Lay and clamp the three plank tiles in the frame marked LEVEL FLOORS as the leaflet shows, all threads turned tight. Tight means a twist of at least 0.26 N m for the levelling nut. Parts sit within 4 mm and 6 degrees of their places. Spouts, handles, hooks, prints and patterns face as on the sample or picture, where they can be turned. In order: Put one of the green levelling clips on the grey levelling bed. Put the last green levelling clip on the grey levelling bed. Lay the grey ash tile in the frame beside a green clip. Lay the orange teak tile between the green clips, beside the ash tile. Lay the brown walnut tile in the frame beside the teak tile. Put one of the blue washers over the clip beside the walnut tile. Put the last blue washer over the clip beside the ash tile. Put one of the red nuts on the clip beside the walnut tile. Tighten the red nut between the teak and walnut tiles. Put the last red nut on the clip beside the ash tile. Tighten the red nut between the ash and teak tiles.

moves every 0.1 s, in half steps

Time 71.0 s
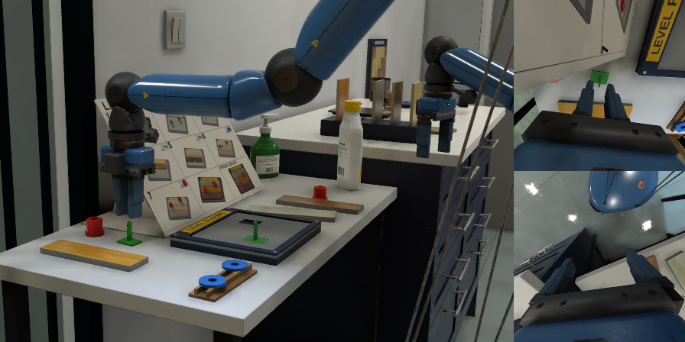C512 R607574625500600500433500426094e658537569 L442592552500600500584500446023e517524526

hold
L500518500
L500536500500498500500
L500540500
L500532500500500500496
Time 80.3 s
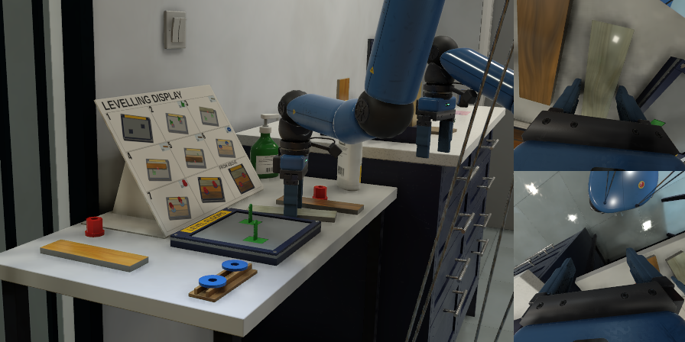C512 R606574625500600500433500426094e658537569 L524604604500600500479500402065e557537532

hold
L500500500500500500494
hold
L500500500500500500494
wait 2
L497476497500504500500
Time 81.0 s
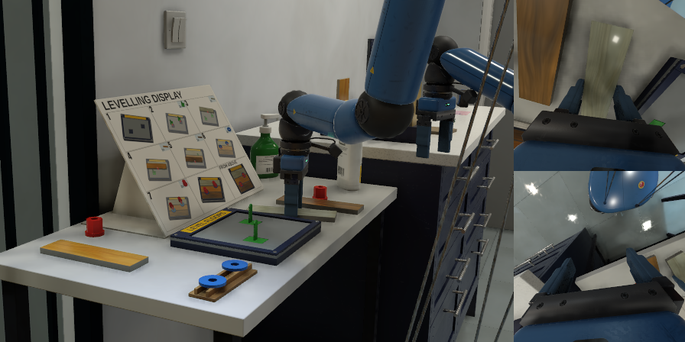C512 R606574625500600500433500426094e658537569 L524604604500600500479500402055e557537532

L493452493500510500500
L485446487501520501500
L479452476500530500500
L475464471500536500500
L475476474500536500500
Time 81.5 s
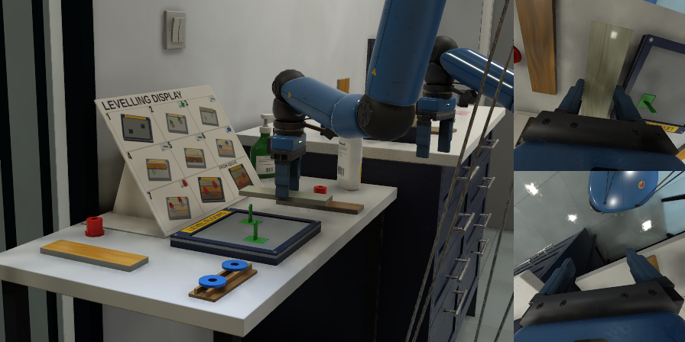C512 R606574625500600500433500426094e658537569 L520592599500600500457500410055e557538529

L475484474500536500500
L475488474500536500500
L475490474500536500500
L475490471499536501500
L475490471499536501500
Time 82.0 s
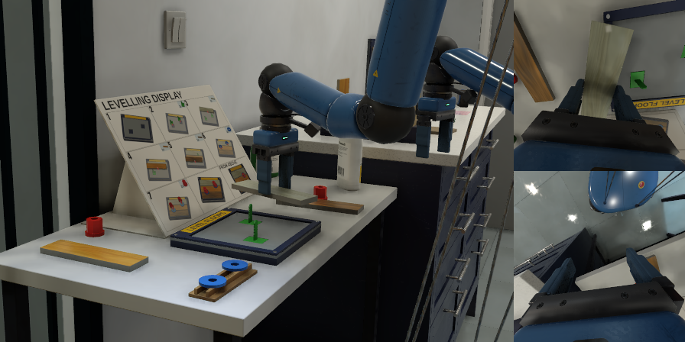C512 R606574626500600500433500426094e658537569 L513589592500600500428500430055e557539525

L475492474500536500500
L475494474500536500500
L475496474500536500500
L475498474500536500500
L476498473500536500500
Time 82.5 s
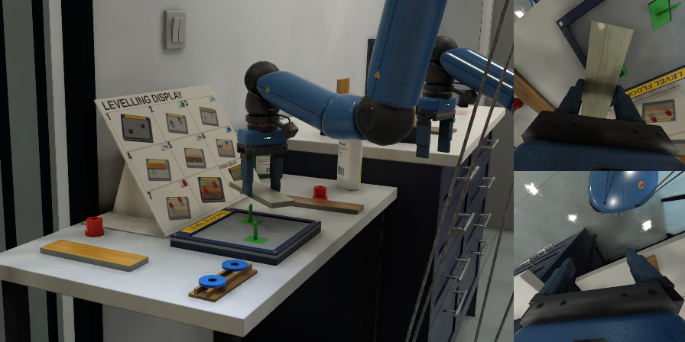C512 R606574625500600500433500426094e658537569 L505588585501600500409501459055e556539523

L476498473500536500500
L475498471499536501500
L475498471499536501500
L475498474500536500500
L475498474500536500500
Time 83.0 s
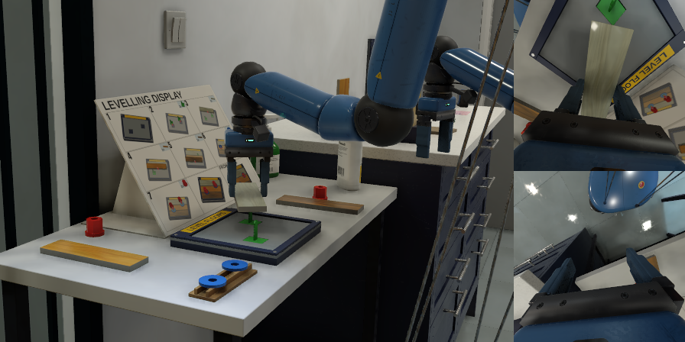C512 R606574625500600500433500426094e658537569 L498588577501600500400501494055e555539522

L475498474501536501500
L475498474501536501500
L476498473500536500500
L476498473500536500500
L476498476500534500500
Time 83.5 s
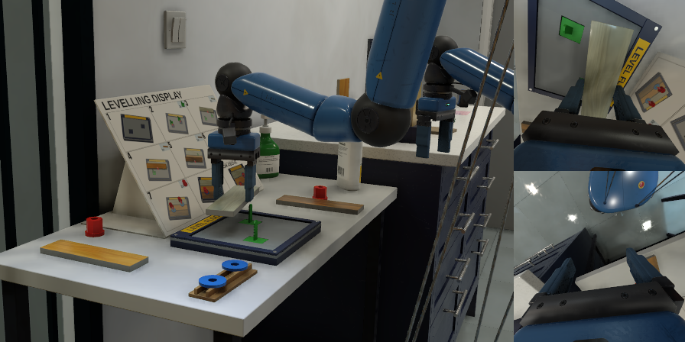C512 R606574625500600500433500426094e658537569 L491588569500600501404500529055e553539520

L482496481499526501500
L487496487499518501500
L494498494500510500500
L497498497
hold
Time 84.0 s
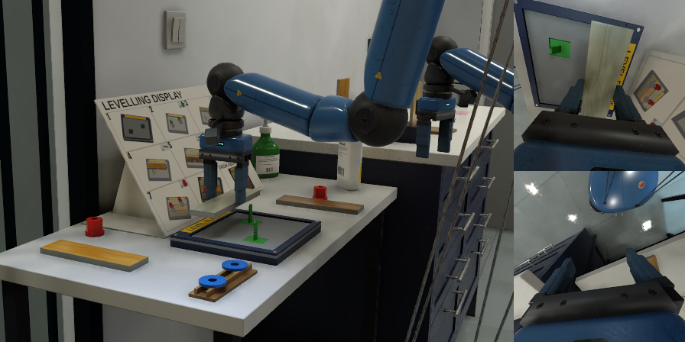C512 R606574625500600500433500426094e658537569 L488588566500600500410500543055e552539520

hold
hold
L501504501503498494500
L500512503504496490500
L499522501502498490500
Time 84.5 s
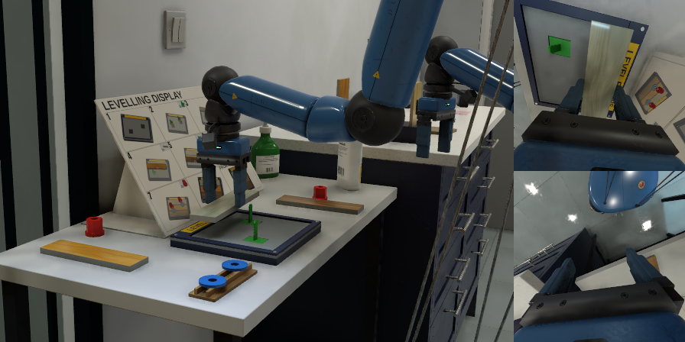C512 R606574625500600500433500426094e658537569 L488590567505600502409504542055e551539520

L499530501499500493500
L500530500
L503524500
L504516499
L503508497
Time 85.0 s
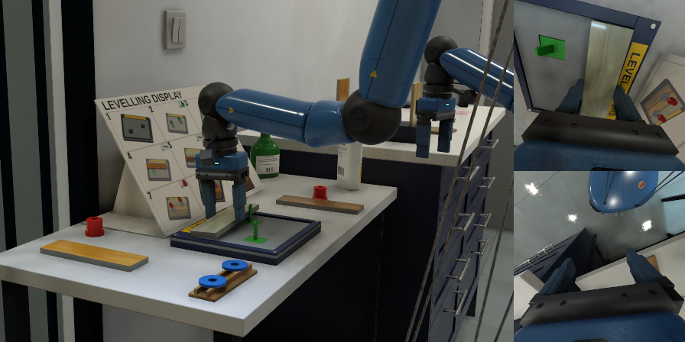C512 R606574625500600500433500426094e658537569 L488597567507600501409506542055e550538521

L499504496499500501500
L497504494497502503500
L497504497499504507500
L500506500501504513500
L500504500501502510500
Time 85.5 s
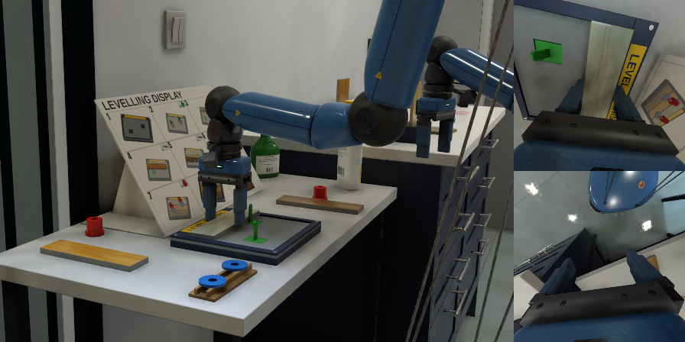C512 R606574626500600500433500426094e658537569 L488599566502600500410501544055e552539520

hold
hold
hold
L500500500500500500510
L500500500500500500507
hold
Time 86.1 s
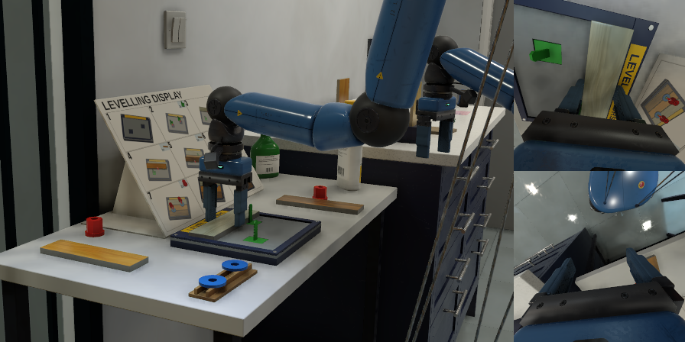C512 R606574625500600500433500426094e658537569 L488599566500600500410500544055e553539520

hold
hold
hold
L497492497500498500500
L490478493500492500500
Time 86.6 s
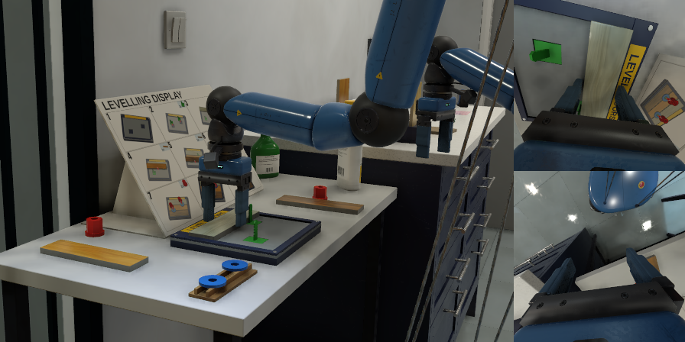C512 R606574625500600500433500426094e658537569 L487599566500600500410500543062e553539520

L479472484500482500500
L465478476500470500500
L455488471500464500500
L452496471500464500500
L452498471500464500500
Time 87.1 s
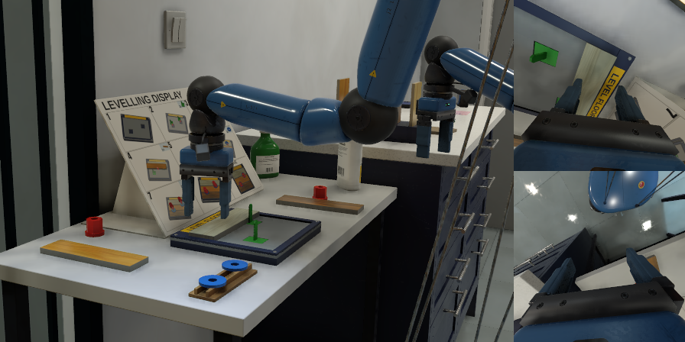C512 R606574625500600500433500426094e658537569 L479594560500600500402500520062e547538520

L455498471500462500500
L455498471500462500508
L454500470499464501500
L454500470499464501500
L455502471500462500500
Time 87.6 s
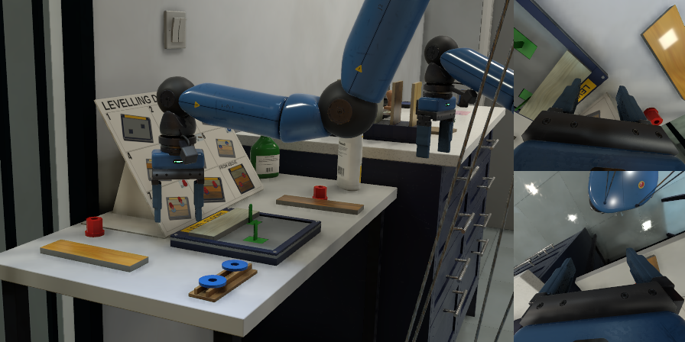C512 R606574625500600500433500426094e658537569 L465594551500600500402500481070e539535521

L455502471500462500500
L454504470500464500500
L454504470500464500500
L455502471499464501500
L455502471499464501500
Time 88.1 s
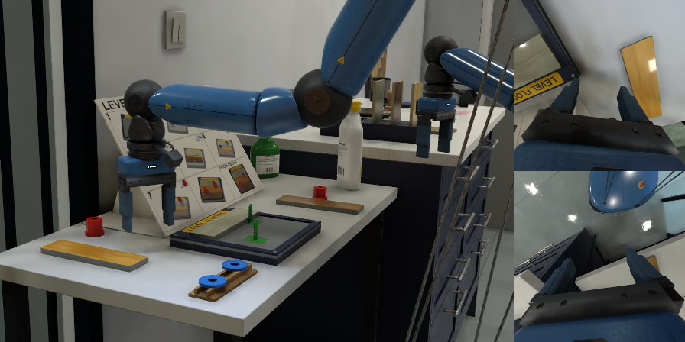C512 R606574625500600500433500426094e658537569 L452595543500600500415500447070e528531520

L455504471500462500500
L454504470500462500500
L454504470500464500500
L454502470500464500500
L455502471499464501500
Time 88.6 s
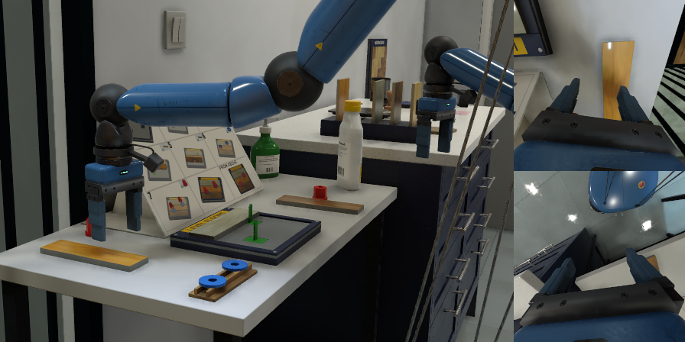C512 R606574625500600500433500426094e658537569 L439596534501600500440501420070e516524519

L462502476499470501500
L473502481501478501500
L483500489501486501500
L493500496500492500500
L499500499
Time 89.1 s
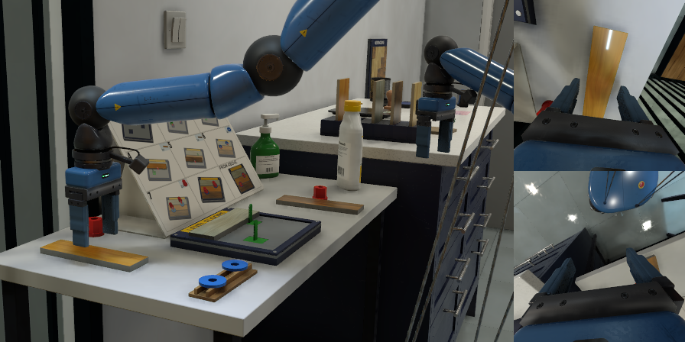C512 R606574625500600500433500426094e658537569 L432597530500600500456501410070e508518518

hold
hold
L497512500
L497522500
L497524500
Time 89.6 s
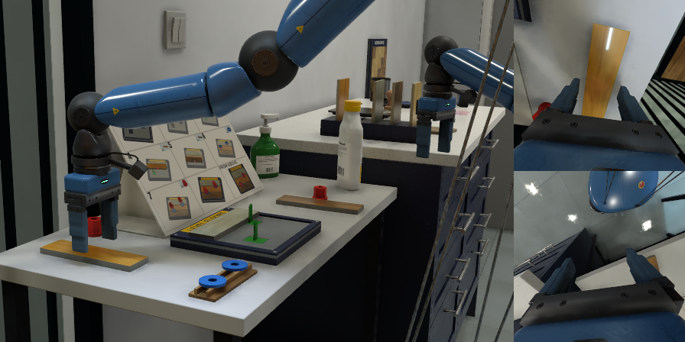C512 R606574625500600500433500426094e658537569 L431600530500600500456501410070e507517518

L500520500499500501500
L500514500
L503512500500500500494
L500506500
hold
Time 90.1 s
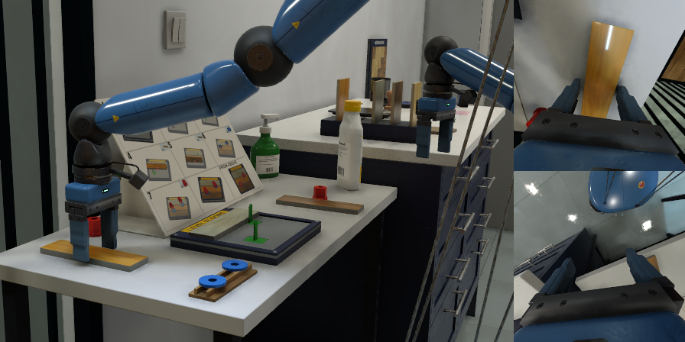C512 R606574625500600500433500426094e658537569 L431604530500600500456500410067e505515519

L500500500500500500494
L500500500500500500494
L500500500500500500494
L500498500500500500494
L500498500500500500494
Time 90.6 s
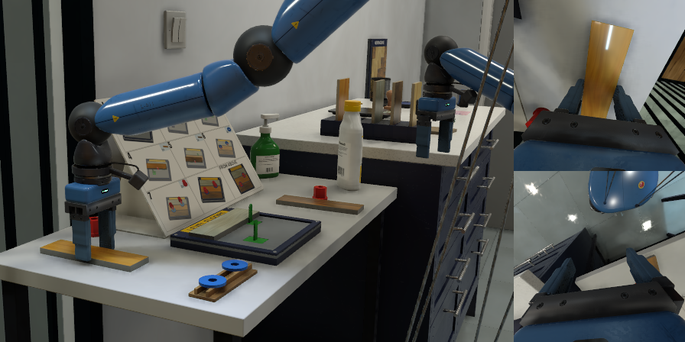C512 R606574625500600500433500426094e658537569 L431604530500600500456500410055e504515519

hold
L500498500500500500494
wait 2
L506476500500506500500
L513454502500514500500
L524440504500524500500
L534434506500532500500
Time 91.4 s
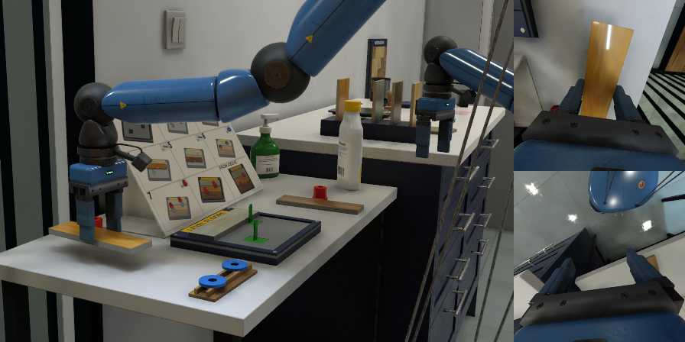C512 R606574625500600500433500426094e658537569 L435594531500600500444500417055e512521518

L537436506500536500500
L537440506500538500500
L535448507500538500500
L534456506500538500500
L535464505500536500500
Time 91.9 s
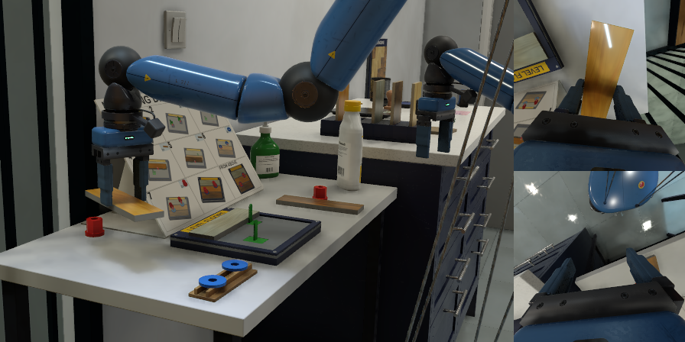C512 R606574625500600500433500426094e658537569 L445579532499600500418499443055e523529517

L537472506500536500500
L540486506500538497500
L545496509500538497500
L555504519500536500500
L563510527500536500500
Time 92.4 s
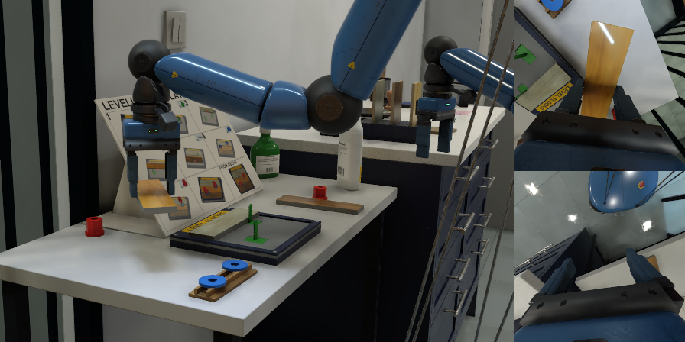C512 R606574625500600500433500426094e658537569 L458578536500600500403500475055e533534517

L569512533500536500500
L572512539500536500500
L577514542500536500500
L579516543500536500500
L580518545501536499500
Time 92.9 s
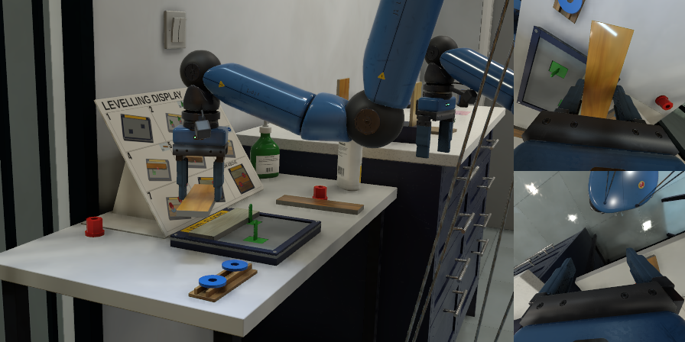C512 R606574625500600500433500426094e658537569 L479582547500600500401500511055e550539516

L582518546501538499500
L582516546500536500500
L580516545500534500500
L563514536501528499500
L541508524501518499500
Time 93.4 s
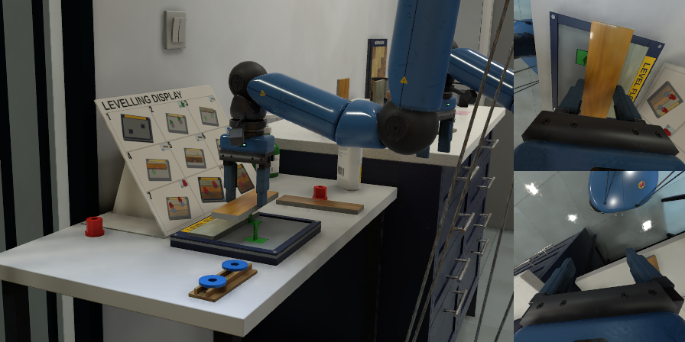C512 R606574625500600500433500426094e658537569 L499587559500600500409500541055e563541512

L522504514501508499500
L508500506500504500500
hold
hold
hold
L500504497500504506500
